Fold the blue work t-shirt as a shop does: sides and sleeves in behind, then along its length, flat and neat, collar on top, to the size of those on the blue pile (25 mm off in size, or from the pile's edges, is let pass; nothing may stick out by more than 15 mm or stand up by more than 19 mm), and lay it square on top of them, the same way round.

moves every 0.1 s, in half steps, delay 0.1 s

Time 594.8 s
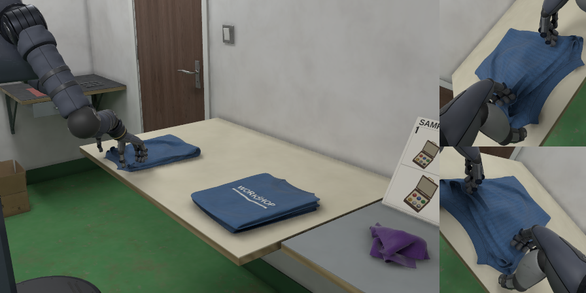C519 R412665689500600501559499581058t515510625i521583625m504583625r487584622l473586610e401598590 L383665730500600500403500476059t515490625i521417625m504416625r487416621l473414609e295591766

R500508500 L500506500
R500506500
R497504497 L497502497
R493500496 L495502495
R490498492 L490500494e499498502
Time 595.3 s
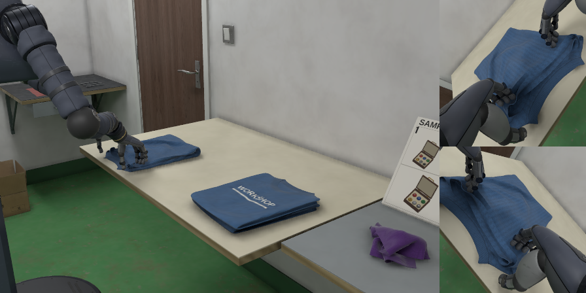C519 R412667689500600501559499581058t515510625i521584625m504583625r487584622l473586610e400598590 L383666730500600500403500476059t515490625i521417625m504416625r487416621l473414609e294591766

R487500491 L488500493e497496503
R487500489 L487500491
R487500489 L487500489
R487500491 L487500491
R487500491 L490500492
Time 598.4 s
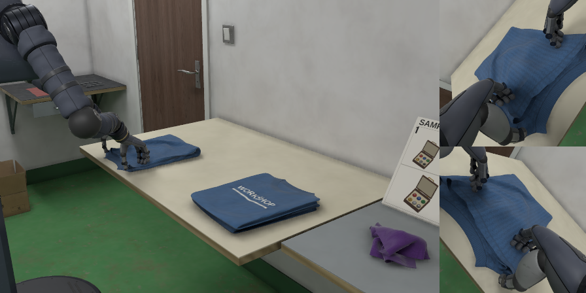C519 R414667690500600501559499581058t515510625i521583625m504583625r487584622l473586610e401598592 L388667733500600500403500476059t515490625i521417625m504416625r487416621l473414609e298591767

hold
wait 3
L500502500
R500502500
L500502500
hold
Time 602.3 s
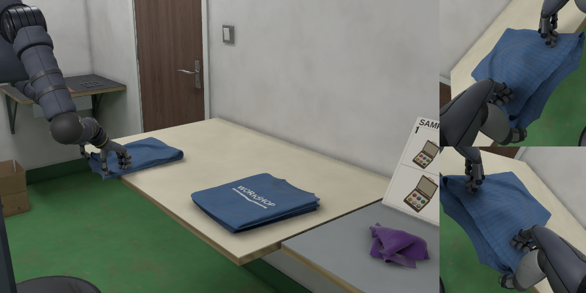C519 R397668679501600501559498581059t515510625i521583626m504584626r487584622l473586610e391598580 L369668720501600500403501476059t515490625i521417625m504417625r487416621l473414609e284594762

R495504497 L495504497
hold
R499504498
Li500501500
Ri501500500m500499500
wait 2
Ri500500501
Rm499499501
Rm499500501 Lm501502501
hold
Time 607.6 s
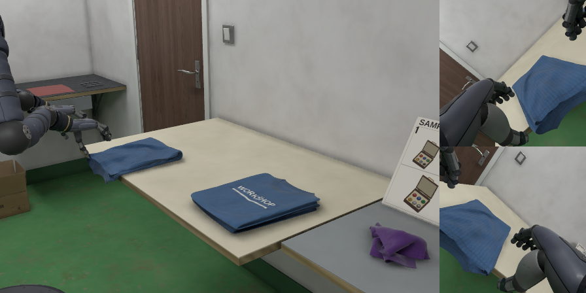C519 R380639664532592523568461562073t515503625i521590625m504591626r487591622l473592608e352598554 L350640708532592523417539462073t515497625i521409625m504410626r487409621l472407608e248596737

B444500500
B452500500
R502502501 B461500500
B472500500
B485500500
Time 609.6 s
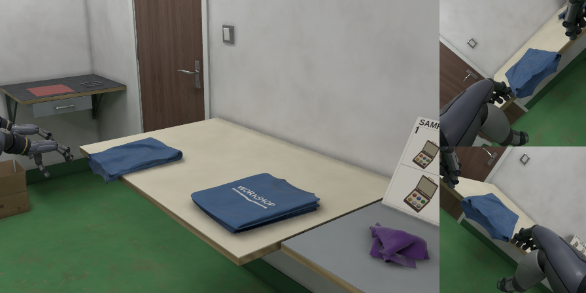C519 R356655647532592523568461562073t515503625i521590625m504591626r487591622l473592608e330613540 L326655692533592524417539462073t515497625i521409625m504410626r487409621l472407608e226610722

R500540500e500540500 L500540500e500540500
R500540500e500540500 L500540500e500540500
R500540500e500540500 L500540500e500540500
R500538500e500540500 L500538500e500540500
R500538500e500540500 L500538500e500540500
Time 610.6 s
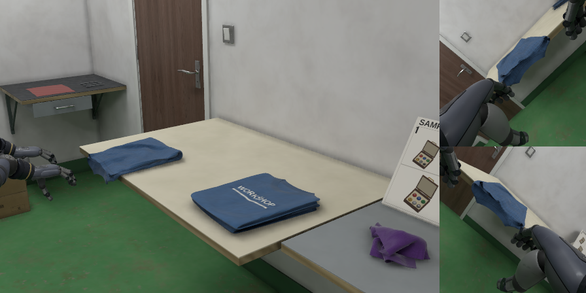C519 R356677648532592523568461562073t515503625i521590625m504591626r487591622l473592608e330635540 L326677692532592524417539462073t515497625i521409625m504410626r487409621l472407608e226633722

R500538500e500540500 L500538500e500540500
R500536500e502540499 L499536498e501540502
R500530500e504540499 L500530500e501540504
R500520500e504528499 L500520500e501528504
Le501512502
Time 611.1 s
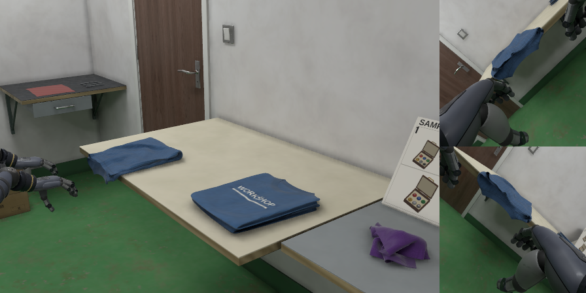C519 R356687648532592523568461562073t515503625i521590625m504591626r487591622l473592608e330646540 L326687692532592523417539461073t515497625i521409625m504410626r487409621l472407608e226643723

L500502500
hold
hold
hold
R510496506506500492500t500498500i500502500m500502500r500502500l500503499 L509496504506498490500t500508500i500492500m500492500r500492500l500494497
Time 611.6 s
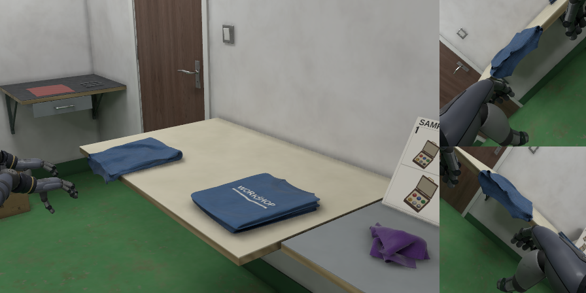C519 R356687648532592523568461562073t515503625i521590625m504591626r487591622l473592608e330646540 L326687692532592524417539462073t515497625i521409625m504410626r487409621l472407608e226643723

R519490509512500484500 L517492510510498483500t500513499i500486499m500486499r500487500l500490495
R524488512516502481500t500499500 L522490513511498480500i500488499m500487500l500490495
R525488516515502479500 L525490514513498480500
R526488518513500480500 L526490513513496478500m500498500r501497500
R528488517514500482500 L527490515511496478500
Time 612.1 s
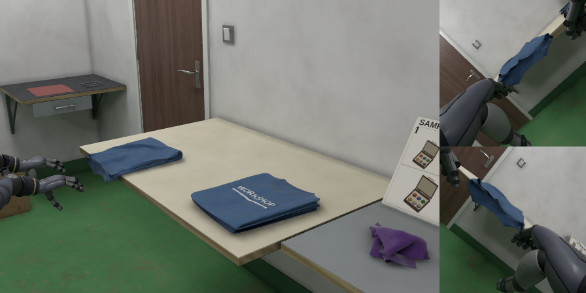C519 R363683652547581534560442556076t515501625i521592625m504592626r487593622l473594607e328647541 L332684696548581534427558465096t515510624i521396625m504396626r487396621l472397603e227645720

R529488517516502481500 L527490515511498480500
R530488519515502479500 L530490519513498480500
R531488521515500479500e507508519 L532490518513496478500e524506496
R531486523516500481500 L534488518511496478500
R534486524514500482500 L535486522511498480500
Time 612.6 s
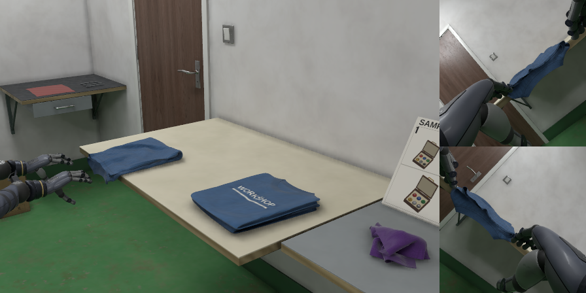C519 R372679658561565544548425545076t515501625i521592625m504592626r487593622l473594607e328650546 L342680701562565544441575470096t515510624i521396625m504396625r488395621l472397603e233648718

R536484525514502482500 L537486523512500482500
R537480529516502481500 L540484524513498480500
R539480531514500484500 L544484525511498480500
R542482532514500484500 L545484527511500480500
R541484530514500482500 L545486527511500480500
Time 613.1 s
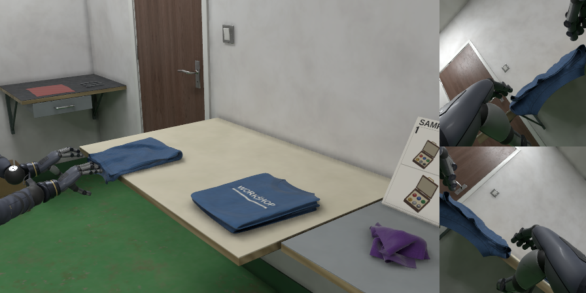C519 R383673666571547552534412534076t515501625i521592625m504592626r487593622l473594607e332652555 L353675708572547551457588479096t515510624i521396625m504396625r488395621l472397603e241649717

R537490529514502482500 L542490526511498480500
R535494528512502484500 L542496526510498483500
R534498526508500490500 L540500526508500490500
R535500523 L538502525
R531502523 L533504522
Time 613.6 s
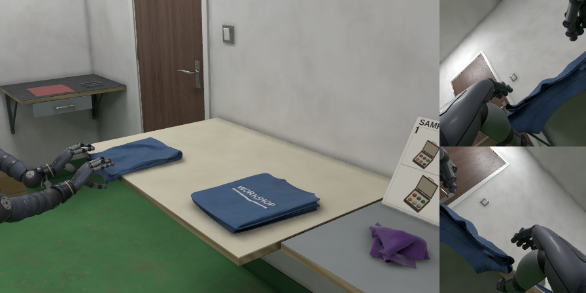C519 R393671674577534555523406526076t515501625i521592625m504592626r487593622l473594607e338652566 L365674716577534555468594486096t515510624i521396625m504396625r488395621l472397603e252649715

R526504520 L529504521
R523506516 L526506518e528494503
R520506513 L523506516
R518506512 L521506515
R515506510 L518506514
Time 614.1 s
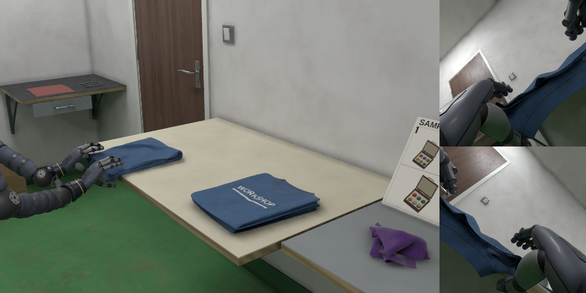C519 R400673678577534555524406526076t515501625i521592625m504592626r487593622l473594607e341652572 L372675721576534555468594486096t515510624i521396625m504396625r488395621l472397603e259648715

R511506509 L515506510
R508508508 L511506509
R505504505 L505504505
hold
hold
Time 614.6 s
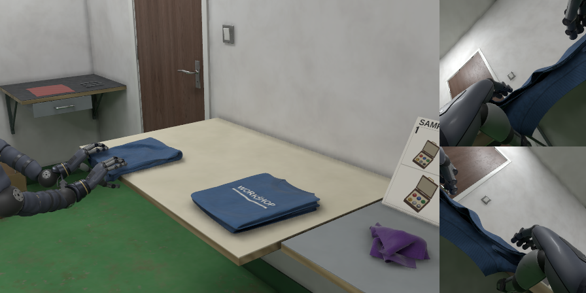C519 R402674680576534555524406526076t515501625i521592625m504592626r487593622l473594607e342652575 L375676723576534555468594486096t515510624i521396625m504396625r488395621l472397603e261648715

L500500500
Ri500499500m500499500l500499500 Lt500499501i500501501m500501500r500501500
R499500498502500501500t500508500i500491500m500491500r500492500l500492502 L498500501499498498500t500488501i500512501m500509500r500510500l500505503
R499500496504500501500t500511500i500488500m500488500r500489500l500490502 L493498498497498497500t500486501i500514501m500512500r500512500l500508504
R498498494t500510500i500488500m500488500r500489500l500485501 L493498496m500512500r500512500
R497498497502502499500t500510500i500489500m500488500r500488500l500488500 L493496498499500498500t500494500i500508499m500512500r500512500l500508504
R497500497t500509500i500495500m500495500r500495500l500496500 L495494497501500498500i500510500m500512500r500512500l500508503
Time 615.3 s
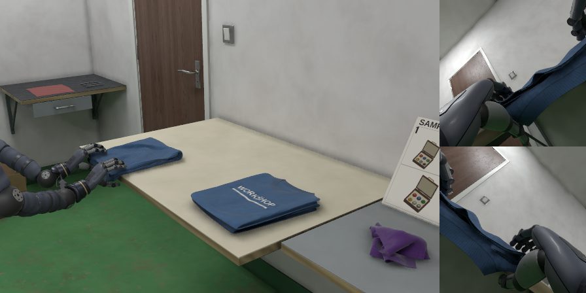C519 R401674679576533555524406524053t515511625i521580625m504580626r487582622l473581609e341652574 L374676722576534555470594484072t515496627i521410626m504408625r488407621l472404607e260648714

R497500497501500498500t500508500i500495500m500495500r500495500l500498500 L495494497501500498500t500499498i500511500m500512500r500512500l500515502
R497500497t500505499i500495499m500497499r500492499l500494500 L495492497t500492499i500512500m500512500r500512500l500515501
R498500499t501511498i500490499m500494499r500491500l500491500 L493492496501500498500t500490500i500505500m500505500r500505500l500512500
R498498499502500499500t501515496i500489498m500492498r500491500l500492500 L493494496t500489500i500505500m500505500r500505500l500504500
R497498497501500498500t500511498m500494499l500495500 L493494496t500499500i500501500m500501500r499504500l500504500
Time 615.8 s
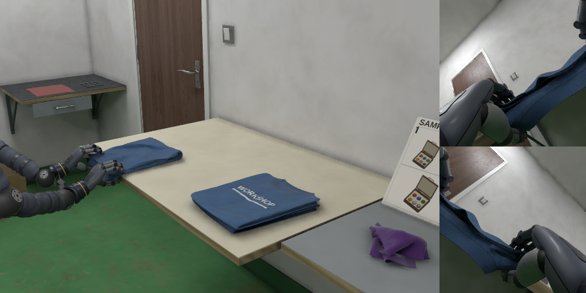C519 R401674679577532555523405523031t516524624i521569625m504572625r487569622l472571609e341652574 L372674721577532555472595485050t515488625i521424626m504424625r488423622l472423609e259648715

R497498497501500498500t500503500i500496500m500496500r500495500l500495500 L493492498502500499500t500494499i500506499m500504499r499508500l500506500
R497498497t499497502m500498501r500495500l500495500 L493492498501500498500t500494499i500506499m500504499r500508500l500507500
R497498497t499495502m500498501 L495494495501500498500i500506499
R497496497501500498500m500497500r500496500l500496500 L495492497t500494500i500505500m500504500r500504500l500504500
R498494499i500498500r500496500l500497500 L495492497501500498500t500494500i500505500m500504500r500504500l500504500
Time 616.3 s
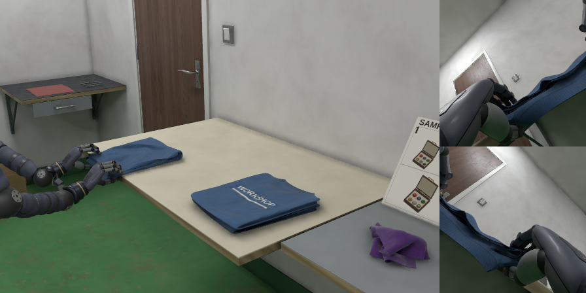C519 R400673678577530556522405522021t515528624i521564625m504566625r487562622l472564609e341652573 L371672721578530556473595487036t515481624i521431625m504429624r488433622l472430609e257648716

R498494501m500498500l500497500 L496492499t500493499i500505500m500505500
R500492500502500499500t500499500l500498500 L498494499t500493499i500505499m500505500r500504500l501504500
R499492498501500498500r500498500l500498500 L498494499502500499500t500497500i500504500m500504500r500504500l501504500
R500492500m500499500 L498494499i500502500m500503500r500505500l500505500
R500492500 L498496499501500498500t500502500m500502500r500504500l500504500
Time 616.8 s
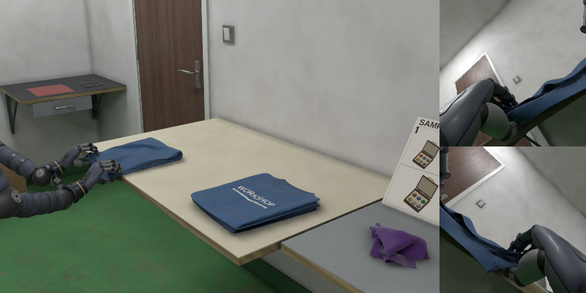C519 R400671678578528556520404521021t515527624i521562625m504563625r487558622l472560609e341652573 L370670720578528556474596488021t516473623i521438624m504435625r487438622l473436609e256648716

R500490500501500498500 L498496501t500501500i500501500m500502500r500504500l500504500
R498492501t500494501i500511501m500511501r500516500l500512500 L498494501t500502500
R500492500502500499500 L498494501501500498500t500502501
Rm500509500l500510500 Li500500501
Rl500508500 Lr500501500
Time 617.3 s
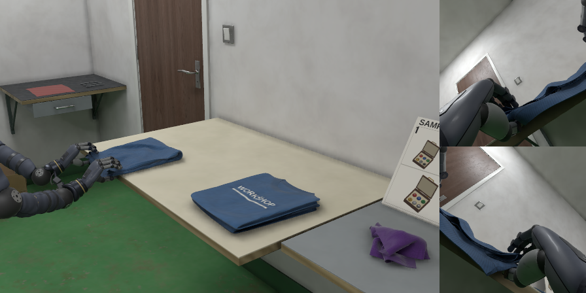C519 R400669678578527556519404519035t515522625i521571626m504572626r487571622l472570609e342652572 L369669720578526556476596489022t515476624i521439625m504438625r488443622l473441609e256648716

Lm500501500l500501500
Lt500499500i500501500m500502501r500502500l500502500
hold
Li500502500
Lt500498500m500501500r500501500l500501500
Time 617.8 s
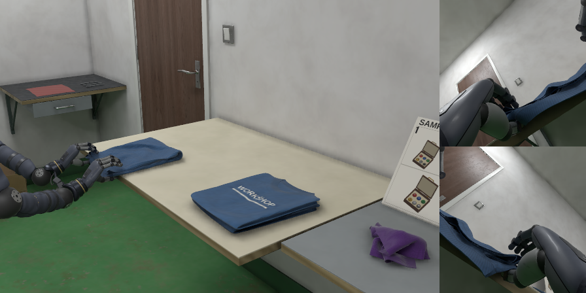C519 R400669678578527556519404519037t515520625i521573626m504573625r487573622l472576609e342652572 L369669720578526556476596489021t515476624i521440626m504440626r488445622l472443609e256648716

Lm500501500r500501500l500501500
Li500501500m500502500r500502500l500502500
Lt500498500i500502500r500502500
Lm500502500r500502500l500502500
Rt500508499i500494499m500495500r500494500l501496500 L498502501t500495499i500504499m500503499
R499504498 L498504499t500488498i500507498m500505499r500502500l500502500
R498506499i500494500m500495500r500494500l500496500 L498506499t501481495i500510497m500506498
R498506499t500504500i500496500m500495500r500494499l500496500 L498508499t502480493i500510496m500506497
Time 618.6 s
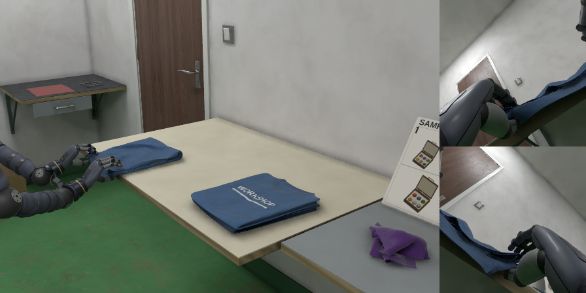C519 R400669677578527556519404519027t515527624i521568625m504569625r487568622l473572609e341652572 L369669720578526556476596489007t515468624i521446625m504445625r487448622l472446609e256648716

R498506499t500503500i500497500m500495500r500494500l500495500 L498508499t502482494i499511496m500506498r500502500l500502500
R498506499t500503500i500495500m500495500r500494500l500495500 L498506499r500502500l500502500
R498506499t500503500m500495500r500495500l500495500 L498506499r500502500
R499506498499500498500t500503500i500496500m500495500r500494500l500495500 L500506500t502482494i499512496m500507498r500502500l500502500
Rt500503500i500495500m500495500r500494500l500494500 L500504500t502481493r500502500l500502500
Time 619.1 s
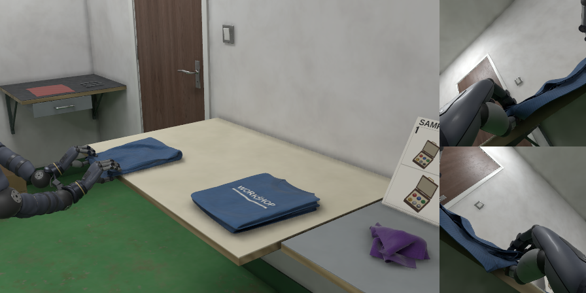C519 R399671677578526556519404519016t515531624i521562625m504562625r487560622l472566610e341652573 L368671720579526556476596489004t516465623i520446625m504446625r487451622l472449609e256648715

R500502500t500504500i500495500m500495500r500494500l500494500 L500504500i500513495r500502500
R498502501t500504500i500495500m500495500r500494500l500494500 L498504501t502480493i500514495m501508497
R498502501t500504500i500495500m500495500r500494500l500494500
R500502500t500505500i500494500m500495500r500494500l500494500 Lt502479493
Rt500505500i500493500m500494500r500495499l500494500 Li499514495m501508496
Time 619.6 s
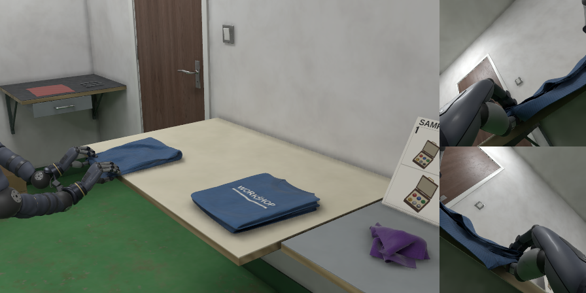C519 R399672677579526556518404519006t515535625i521557626m504555626r487551622l472556610e341652573 L368671720579526556476597489004t516466624i521447626m504447626r487452622l472451609e256649715

Rt500506500i500492499m500493500l500494500 Lt502478492m501509496
Rt500503499i500491498m501492499 L500504500501500502500i498515494
Rt500513496i499491497m501495497l501497499 Lt501477491m500509496
Rt501522493i498487495m501492496
Rt502530489i497483494m501491495
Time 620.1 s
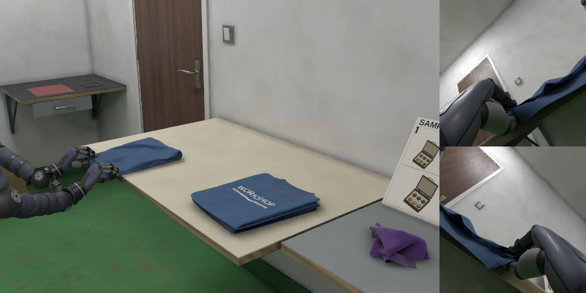C519 R399671677579526556518404519004t515534626i522554627m504552627r487547621l472549609e341652573 L368671719579526556476597489004t515466624i519447626m504447626r487452622l472451609e256649715

hold
L501502502
hold
hold
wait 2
R502496499499500502500 L501496502499500502500
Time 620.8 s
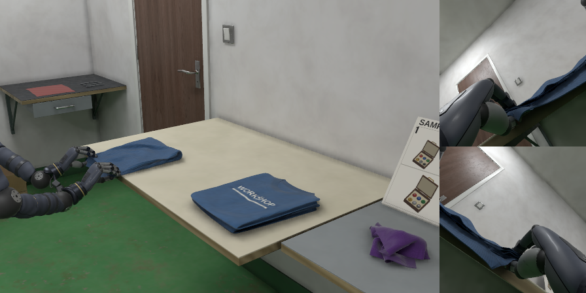C519 R399671677579526556518404519003t514535626i517553626m504553627r487547621l473549609e341652573 L368671719579526556476597489004t515466624i519447626m504447626r487453622l472451609e256649715

R502488499497500505500 L501490504497500505500
R502482501495500505500 L501484504496500507500
R502476501495500505500 L501478504494498508500
R504472501494502510500 L501474504492498510500
R505470503491502513500 L503470503491500513500
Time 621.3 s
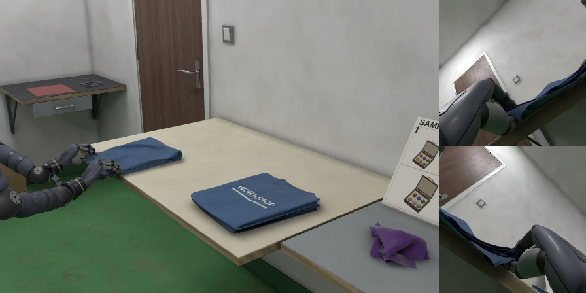C519 R399668677577532555523405523003t514535626i517553626m504553628r487547621l473549609e341652569 L369668720577532556471594485003t515466624i519448626m504448626r487453622l472451609e253647718

R505466505489500513500 L505466503489500513500
R507464504490498515500 L508464506489500513500
R510462506490500515500 L510464506489500513500
R510462506489500513500 L510462508490500515500
R510464508489500513500 L508462508490500515500
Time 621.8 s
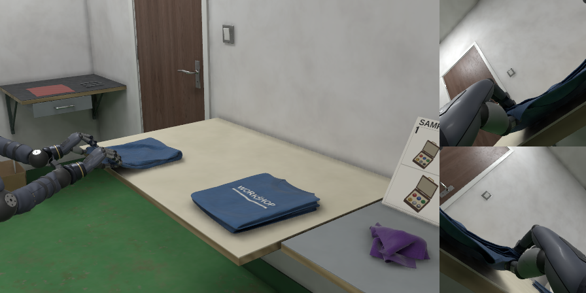C519 R401659678572548551536412532003t514535626i517552626m505553627r487547621l473549609e340651567 L370659721571548551458588476003t515466624i519448626m504448626r487453622l472451609e252645722

R510464508490500515500 L510464508491500513500
R510464508490500515500 L510466508491500513500e514482521
R512464507490500515500 L513464509490500515500
R513464509490500515500 L513464509490500515500
R511468509491500513500 L511466509489500513500
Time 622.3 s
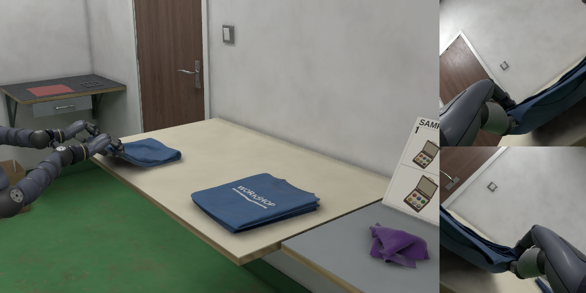C519 R404649680564562546548422540003t514534626i517552626m505552627r487547621l473549609e348647569 L373649724564562546447578468003t515466624i519448626m504448626r487453622l472451609e255641727

R507482504494500508500 L505478505494500508500
R502494501
R500498500 L500500500
L500500500500500500500
hold
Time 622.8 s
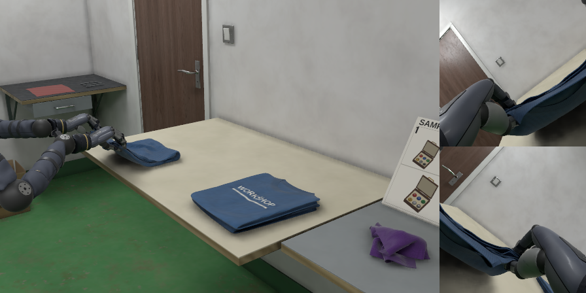C519 R405646681560567543551426543003t514534626i517552626m505552627r487547621l473549609e351645571 L374646724560567544443574465003t515466624i519448626m504448626r487453622l472451609e257639728

hold
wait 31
R507488504495500505500 L508486506495500505500
R515476510491500513500 L515474510491500513500
R518472514490500515500 L518470512490500515500
R516474512488500516500 L518474512488500516500
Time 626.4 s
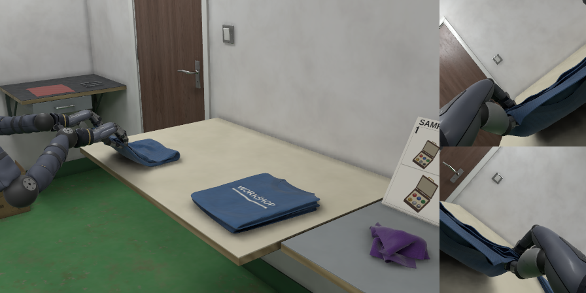C519 R408642683555573540557432547003t514534626i517552626m505552627r487547621l473549609e357642574 L377642726555573540437568461003t515466624i519448626m504448626r487453622l472451609e261636730

R515474510488500516500 L518474512488500516500
R515474510490500515500 L515474510490500515500
R515478510489500513500e531468523 L513476509489502513500
R513480511489500513500e529468523 L513478509489502513500
R513480509490500515500m500490495 L513482511490500515500
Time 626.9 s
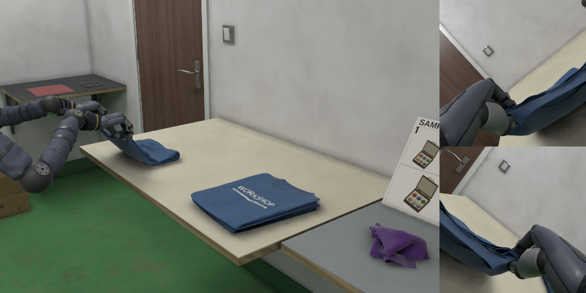C519 R412636686544584531565446553003t514534626i517552626m505552627r487547621l473549609e366633581 L381636729544584531428554455003t515466624i519448626m504448626r487453622l472451609e269629733

R513482509488500518500 L513482511490500517500
R513482509488500518500 L513482509488500518500
R511482509488500516500 L512484507488500516500e531470508
R513484509488500516500 L512486507488500516500
R513486509488500516500 L511486509488500518500
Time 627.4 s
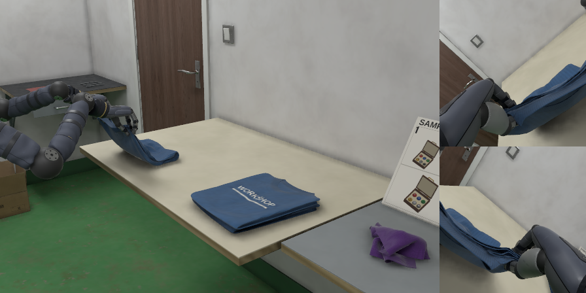C519 R415632688530593521573464559003t514534626i517552626m503552627r487547621l473549609e371626589 L384632731530593521421536450003t515466624i519448626m504448626r487453622l472451609e278622735

R510488508490500515500t504530489 L511486509488500518500
R510490506490500515500 L510488508490500515500
R505492503492500510500 L505492503494500508500
hold
hold
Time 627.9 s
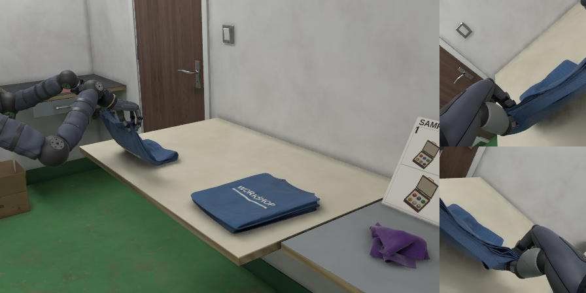C519 R416630689519597514576477561003t514534626i517552626m503552627r487547621l473549609e374621594 L386630732520597514418524448003t515466624i519448626m504448626r487453622l472451609e283617735

hold
R500500500 L500500500
hold
hold
R500494500e501492498 L500494500e500492500
R500484500e501482498 L500484500e500482500
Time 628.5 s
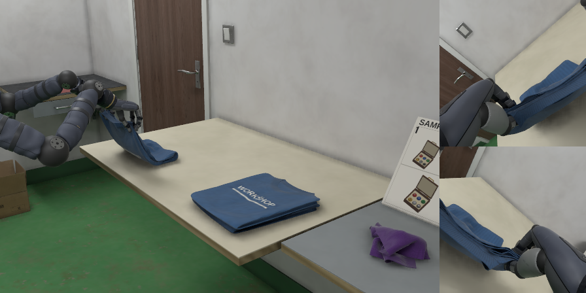C519 R416630689519597514576476561003t514534626i517552626m503552627r487547621l473549609e374620594 L386630732520597514418524448003t515466624i519448626m504448626r487453622l472451609e283617735

R499474498e501474498 L500474500e500474500
R499466498e499466498 L498466499e500466500
R500456500e500458500 L498456499e500458500
R498448501e501454502 L498448501e502454501
R498448499e502456501 L500448500e504454501
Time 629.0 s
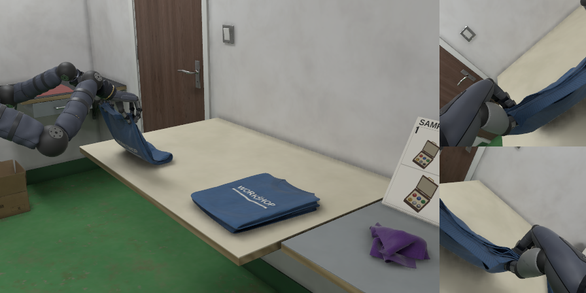C519 R416619689520597514576476561003t514534626i517552626m503552627r487547621l473549609e374610594 L386619732520597514418524448003t515466624i519448626m504448626r487453622l472451609e283607735

R500456500e502460499 L499454498e504458499
R500460500e500462500 L499460498e502460499
R500462500e499462498 L500464500e500462500
R499462498e499462498 L500462500e500462500
R499462498e499462498 L498462501e500462500
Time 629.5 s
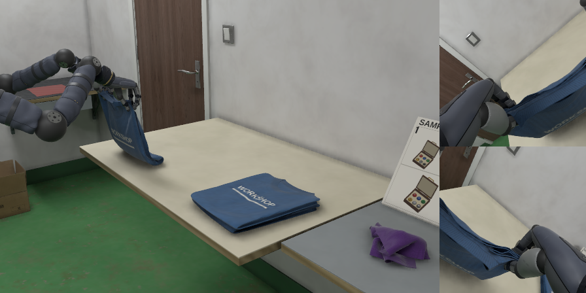C519 R416608689520597514576476561003t514534626i517552626m503552627r487547621l473549609e374599595 L386608732520597514418524448003t515466624i519448626m504448626r487453622l472451609e283596735

R500460500e500460500 L500458500e500460500
R500460500e500460500 L500460500e500460500
R498458501e500460500 L500458500e500460500
R498462501e499462498 L498462501e500460500
R500460500e499462498 L498460499e500460500
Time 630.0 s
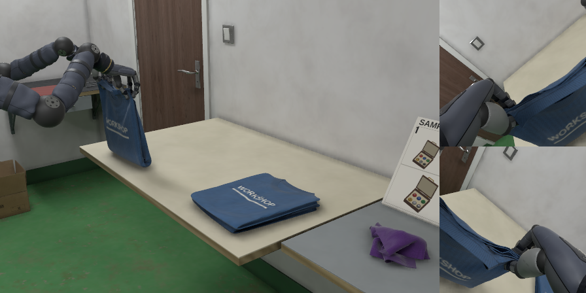C519 R416597689520597514576476561003t514534626i517552626m503552627r487547621l473549609e374587595 L386597732520597514418524448003t515466624i519448626m504448626r487453622l472451609e283585735

R499460498e499462498 L499460498e500460500
R499458498e500460500 L500458500e502460499
R500460500e500462500 L500460500e500460500
R500462500e499462498 L500462500e500462500
R498460501e499462498 L498460501e500462500
